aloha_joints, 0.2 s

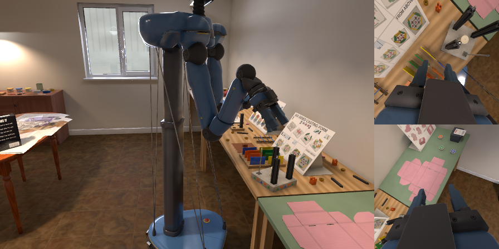R joints 30 15 142 0 -112 0, 463 -436 1258, 61 -35 -71, -50 -87 0, 60. L joints -7 0 123 10 -104 -23, 463 129 1045, 28 -20 -94, -56 -83 1, 44. Torso joints 815. Base. Camera 413 -1328 1523, -30 90 -31, 95 32 1
[-0.128, -0.007, 2.138, 0.173, -1.812, -0.396, 0.47, 0.524, 0.255, 2.487, 0.004, -1.960, 0.004, 0.64, 0.815, 0.000, 0.000, 0.000]

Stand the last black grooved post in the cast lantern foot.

[0.025, -0.080, 2.215, 0.183, -1.828, -0.457, 0.47, 0.525, 0.255, 2.486, 0.003, -1.960, 0.003, 0.64, 0.815, 0.000, 0.000, 0.000]
